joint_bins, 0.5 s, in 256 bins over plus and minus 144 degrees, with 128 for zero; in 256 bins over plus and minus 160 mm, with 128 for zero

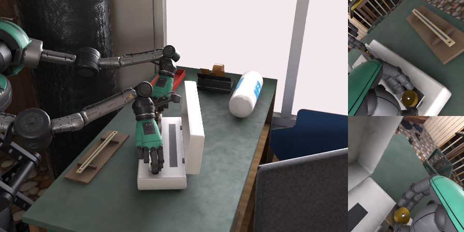R joints 82 1 -62 49 22 -109 100, 650 -93 86, -1 0 -100, 37 -93 0, 26, tips 15 26 125, 24 67 126, 7 68 126, -10 40 66, -22 39 60. L joints 75 21 -28 43 74 -108 -90, 601 215 86, -1 -1 -100, 24 97 -1, 27, tips 15 -25 124, 24 -67 126, 6 -68 126, -10 -40 66, -21 -39 59. Torso joints 221. Base. Camera 854 -1092 847, -12 85 -50, 99 14 -1

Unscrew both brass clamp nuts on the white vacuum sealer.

127 129 128 131 128 128 127 49 128 126 127 128 125 127 128 121 128 128 128 128 128 128 128 127 129 129 130 128 129 130 16 128 125 127 127 130 128 128 132 127 128 128 128 128 128 128 128 128 128 128
